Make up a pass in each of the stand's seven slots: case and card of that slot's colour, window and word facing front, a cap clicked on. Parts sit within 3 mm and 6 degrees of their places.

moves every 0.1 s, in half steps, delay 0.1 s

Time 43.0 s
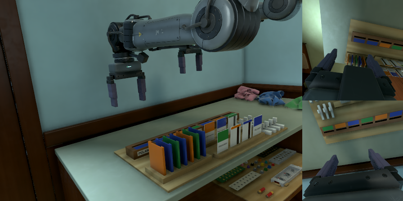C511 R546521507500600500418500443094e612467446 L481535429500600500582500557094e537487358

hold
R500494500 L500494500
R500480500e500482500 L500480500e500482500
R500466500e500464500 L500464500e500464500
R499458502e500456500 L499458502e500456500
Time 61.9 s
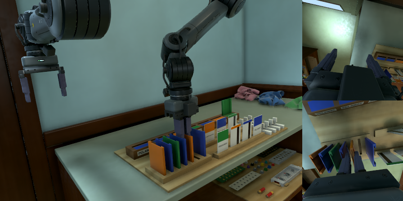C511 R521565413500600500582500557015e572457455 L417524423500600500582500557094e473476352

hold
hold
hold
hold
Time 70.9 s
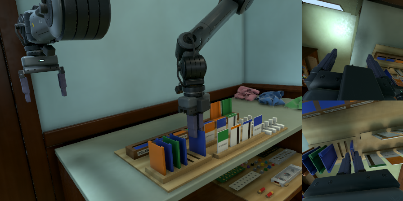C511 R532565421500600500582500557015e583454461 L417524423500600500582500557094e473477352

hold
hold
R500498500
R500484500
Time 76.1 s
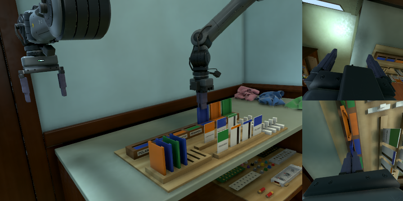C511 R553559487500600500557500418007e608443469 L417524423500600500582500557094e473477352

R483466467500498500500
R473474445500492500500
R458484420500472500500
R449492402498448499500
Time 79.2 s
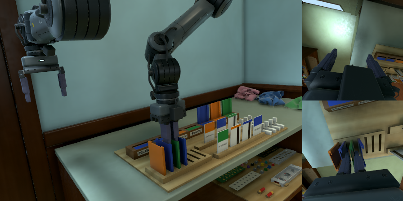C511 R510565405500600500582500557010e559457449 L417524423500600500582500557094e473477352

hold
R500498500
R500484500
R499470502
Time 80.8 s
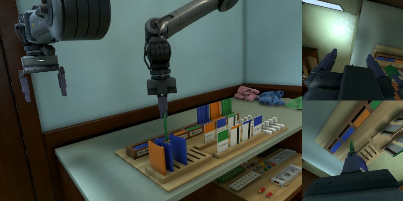C511 R510551437500600500600500494002e571451461 L417524423500600500582500557094e473477352

R563490598500566500500
R566492595500566500500
R566496595501566498500
R563500593501564498500
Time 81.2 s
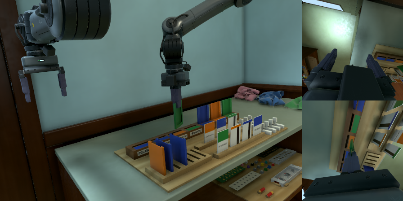C511 R524548459500600500584500445002e588447467 L417524423500600500582500557094e473477352

R552508578500552500500
R540516558500538500500
R524522534500522500500
R510524516
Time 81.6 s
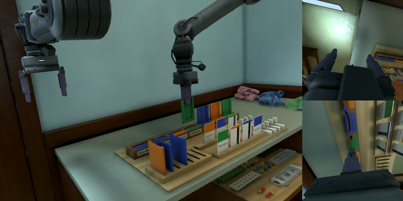C511 R534551474500600500559500419002e599446468 L417524423500600500582500557094e473477352

R502522504
R500516500
R500510500
R500506500
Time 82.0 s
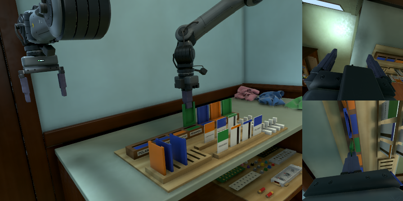C511 R535555476500600500558500418002e598447467 L417524423500600500582500557094e473477352

hold
hold
hold
R500502500500502500500
R500504500
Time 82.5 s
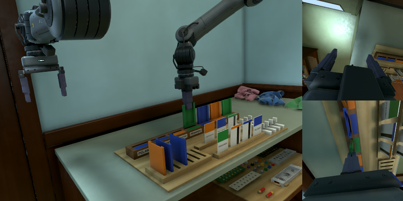C511 R535556475500600500558500418002e598447467 L417524423500600500582500557094e473477352

R500510500
R500516500
R500522500
R500522500
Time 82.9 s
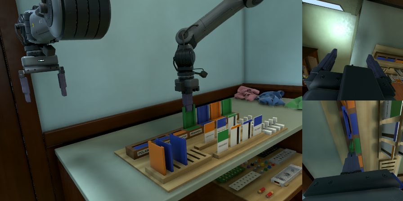C511 R535559475500600500557500418002e597448466 L417524423500600500582500557094e473477352

R500520500
R500516500
hold
R500502500
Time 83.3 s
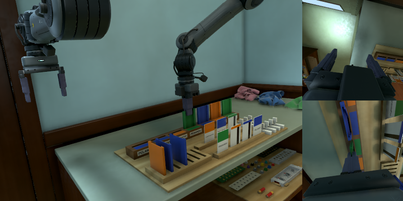C511 R535563475500600500557500418002e595450465 L417524423500600500582500557094e473477352

hold
hold
R500500500500500500515
R500500500500500500507
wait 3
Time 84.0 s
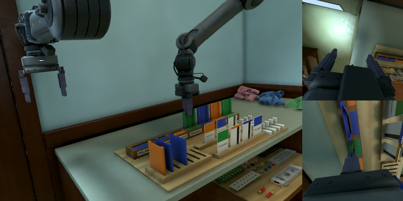C511 R535563475500600500557500418008e595450465 L417524423500600500582500557094e473477352

hold
hold
hold
hold
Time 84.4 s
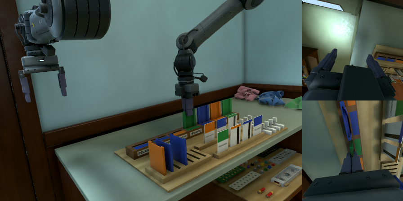C511 R535563475500600500557500418007e595450465 L417524423500600500582500557094e473477352

hold
hold
R500484500
R500468500500498500508
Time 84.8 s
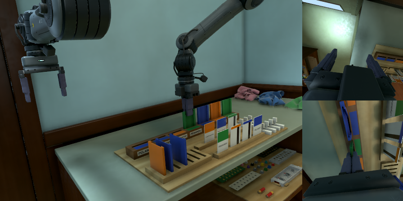C511 R535562475500600500557500418007e595450465 L417524423500600500582500557094e473477352

R498454496500494500500
R495446488500490500500e513474519
R488450477500480500500
R481462460500470500500
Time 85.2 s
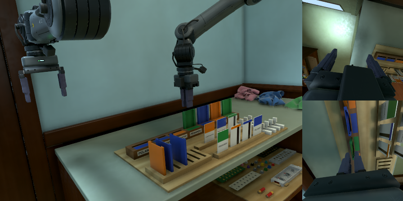C511 R534552474500600501562501422015e599446468 L417524423500600500582500557094e473477352

R471474436500460500500
R462482415498452499500
R454494403498444499500
R449504396500440500500
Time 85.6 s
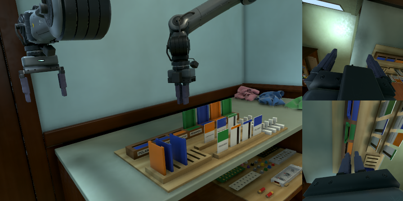C511 R527546458500600500584500446015e595445469 L417524423500600500582500557094e473477352

R450508392500440500500
R452508393500440500500
R452510393500440500500
R452510393500440500500
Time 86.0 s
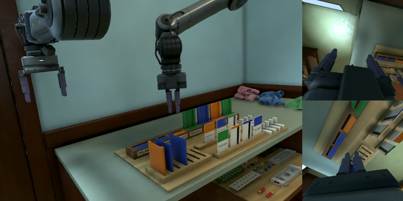C511 R516548435500600500600500491015e581450464 L417524423500600500582500557094e473477352

R452510393500438500500e414510459
R452510396500440500500e413506455
R454512400500442500500
R458514407498448499500
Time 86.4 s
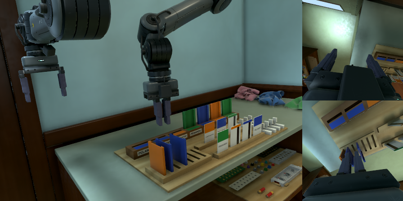C511 R505551411500600501593500537015e562453455 L417524423500600500582500557094e473477352

R469516432498466499500
R480520459500482500500
R491532482
R498544493
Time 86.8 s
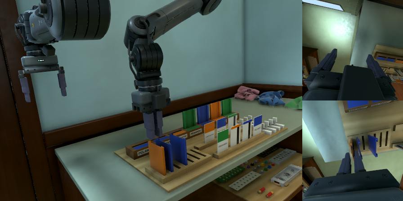C511 R499555398500600500582499558015e550455444 L417524423500600500582500557094e473477352

R501544498
R502534501
R499522502
R500514500
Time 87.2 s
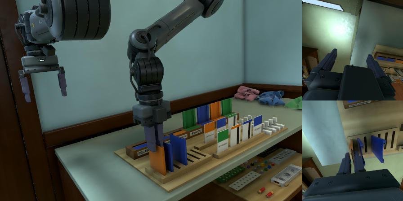C511 R499564398500600500582499557015e549457440 L417524423500600500582500557094e473477352

hold
R500502500
hold
hold
R500500500499500502485
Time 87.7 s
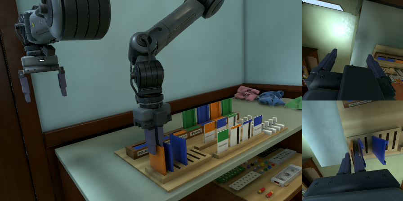C511 R499565398500600500582500557015e549458439 L417524423500600500582500557094e473477352

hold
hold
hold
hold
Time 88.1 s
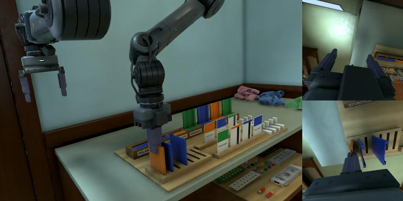C511 R499565397500600500582501557002e550458439 L417524423500600500582500557094e473477352

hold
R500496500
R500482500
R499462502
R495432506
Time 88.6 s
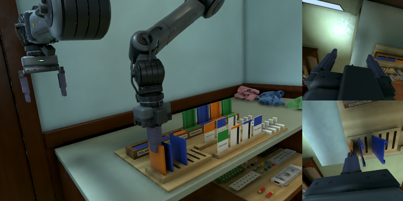C511 R499563397500600500582501557002e550458440 L417524423500600500582500557094e473477352

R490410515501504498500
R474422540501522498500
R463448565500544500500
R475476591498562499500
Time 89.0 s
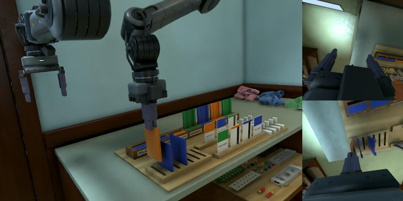C511 R496547402499600500586500551002e550452447 L417524423500600500582500557094e473477352

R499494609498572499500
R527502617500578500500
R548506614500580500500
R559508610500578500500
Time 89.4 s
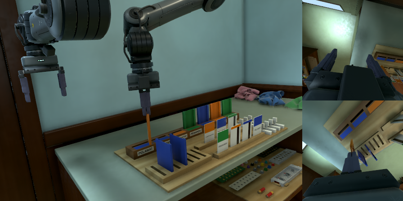C511 R495544425500600500600500500002e558451455 L417524423500600500582500557094e473477352

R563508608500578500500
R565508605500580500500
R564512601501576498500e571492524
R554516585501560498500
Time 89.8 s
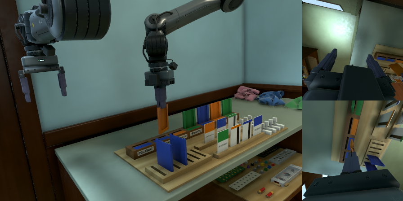C511 R509545449500600499582500442002e577451462 L417524423500600500582500557094e473477352

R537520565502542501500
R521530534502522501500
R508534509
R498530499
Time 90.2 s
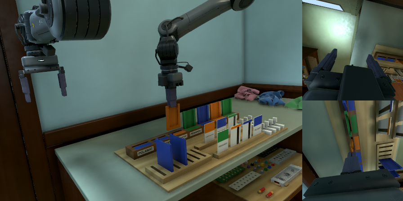C511 R518550464500600500557500418002e586451464 L417524424500600500582500557094e473477352

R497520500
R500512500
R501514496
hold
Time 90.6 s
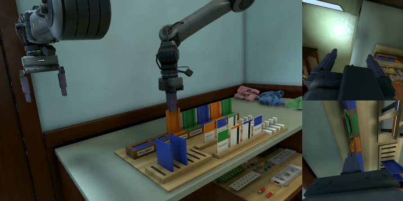C511 R518554464499600500557500418002e585452463 L417524424500600500582500557094e473477352

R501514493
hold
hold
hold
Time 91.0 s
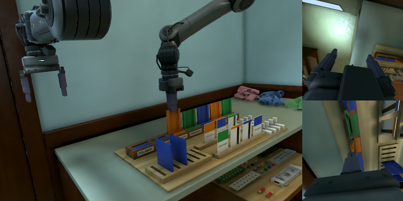C511 R518554464500600501557501418002e585452463 L417524424500600500582500557094e473477352

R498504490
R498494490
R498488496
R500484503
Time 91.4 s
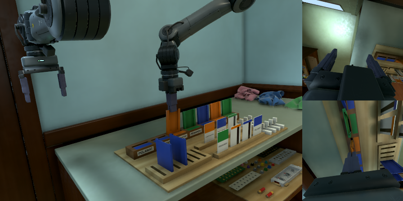C511 R518554463500600500557500418002e585452463 L417524423500600500582500557094e473477352

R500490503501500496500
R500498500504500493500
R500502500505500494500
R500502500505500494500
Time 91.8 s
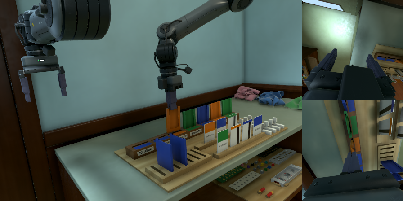C511 R518552464503600502557500418002e584452463 L417524423500600500582500557094e473477352

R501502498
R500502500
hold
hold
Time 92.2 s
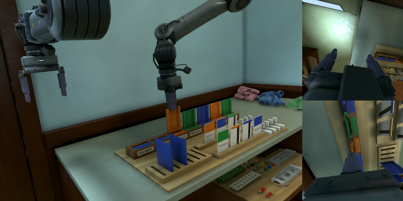C511 R518552464505600504557500418002e582452463 L417524423500600500582500557094e473477352

hold
R500502500500500497500
R503506500501500496500
R500512500
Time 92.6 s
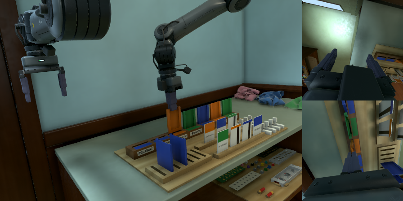C511 R518553464506600504557500418002e581452463 L417524423500600500582500557094e473477352

R500518500
R500520500
R502522501
R500520500
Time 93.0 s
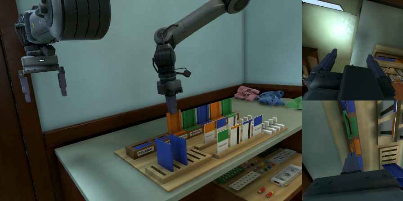C511 R518557464507600504557500418002e579453461 L417524423500600500582500557094e473477352

R500514500
R500508500
hold
hold
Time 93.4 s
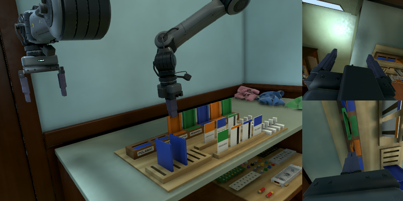C511 R518560464507600504557500418002e579454460 L417524423500600500582500557094e473477352

R500500500500500500514
R502500501500500500507
hold
hold
R500500500
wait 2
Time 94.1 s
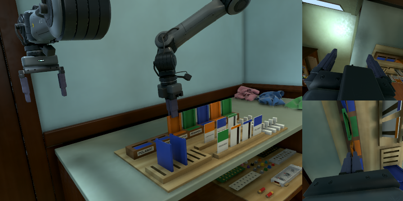C511 R519560464507600504557500418007e579454460 L417524423500600500582500557094e473477352

hold
hold
hold
R500486500500500500508
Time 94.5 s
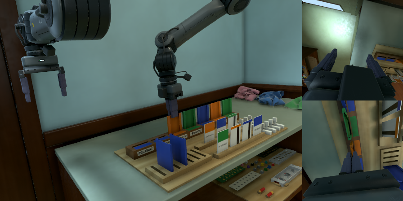C511 R518560464507600504557500418007e579454460 L417524423500600500582500557094e473477352

R500472497
R499468486
R499470467500496500500
R496476439498474499500
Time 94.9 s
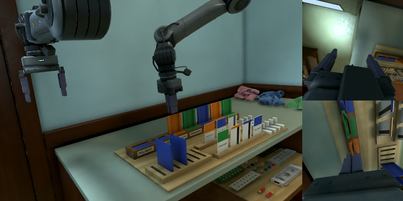C511 R518554461507600505558500418012e580453462 L417524424500600500582500557094e473477352

R496484415496448499500
R495492401492424501500
R496498397492406501500e481496497
R494500395493398502500
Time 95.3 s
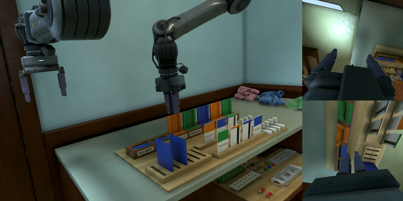C511 R518551442505600503588497453015e580454461 L417524423500600500582500557094e473477352

R493504394493398502500
R496508397493400502500
R495508401495404503500
R495512422497426503500
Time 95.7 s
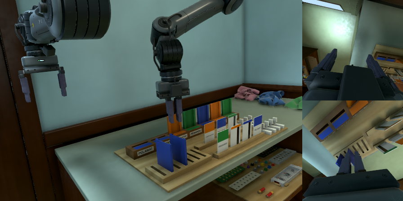C511 R516552419501600501596499529015e573454459 L417524423500600500582500557094e473476352

R498518446499452502500
R499530473499476502500
R499540492
R500542500
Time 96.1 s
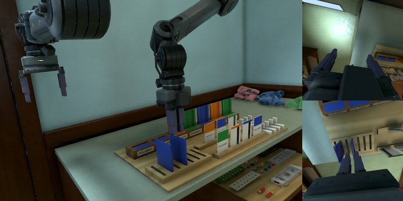C511 R516557409500600500582500557015e567455455 L417524423500600500582500557094e473476352

R499538502500500500500
R502526501
R500514500
R500506500
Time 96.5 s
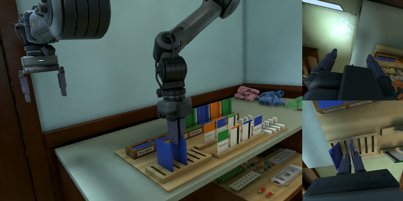C511 R516564409500600500582500558015e567458452 L417524423500600500582500557094e473476352

R500502500
hold
hold
R499500502500500500485
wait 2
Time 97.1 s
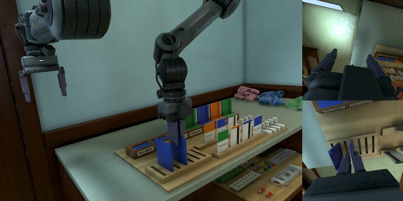C511 R516565409500600500582500558015e567458452 L417524423500600500582500557094e473476352

hold
hold
hold
R500492500
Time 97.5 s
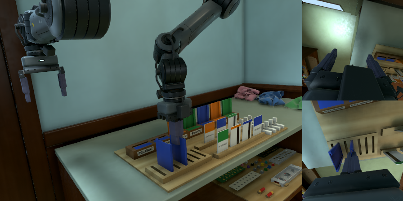C511 R516565409500600500582500558002e566458452 L417524423500600500582500557094e473476352

R500478500
R500466500
R500460500
R498462512500512500500
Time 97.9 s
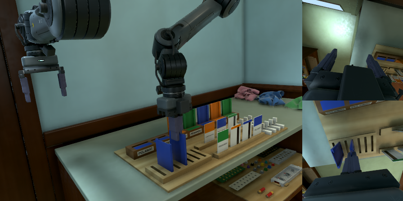C511 R516561409500600500582500558002e567457453 L417524423500600500582500557094e473476352

R491470529500530500500e507488516
R483480551498552499500
R473484572498578499500
R471488583500592500500
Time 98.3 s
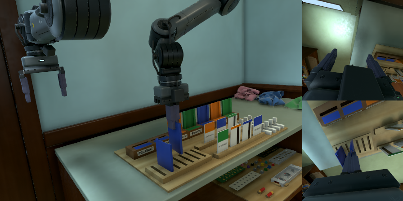C511 R513554416500600500593500538002e569454457 L417524423500600500582500557094e473477352

R470490588500596500500
R471492590500596500500
R469494589500598500500
R473498582500590500500
